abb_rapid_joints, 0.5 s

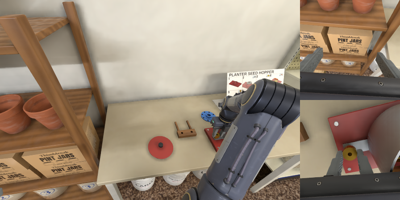R joints 42 22 -13 93 -10 50 156, 313 -568 919, 0 0 -100, -40 -92 0, 29. L joints 33 -31 -9 130 41 44 91, 329 341 1138, 80 -17 -57, -23 -97 -4, 110. Torso joints 524. Base. Camera 48 -36 1548, 70 -31 -64, -41 -91 0
T_ROB_R: MoveAbsJ [41.8,21.7,-12.8,92.7,-9.7,50.4,155.8], vmax, fine, tool0;
T_ROB_R: g_MoveTo 28.7;
T_ROB_L: MoveAbsJ [33.5,-31.2,-8.8,130.2,41.0,43.6,91.3], vmax, fine, tool0;
T_ROB_L: g_MoveTo 110.0;
Set_torso [524.0];
Set_base [0.0,0.0,0.0];

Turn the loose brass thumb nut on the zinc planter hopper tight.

T_ROB_R: MoveAbsJ [43.2,21.6,-10.6,92.5,-10.7,50.7,151.7], vmax, fine, tool0;
T_ROB_R: g_MoveTo 39.7;
Set_base [-0.2,0.2,0.0];
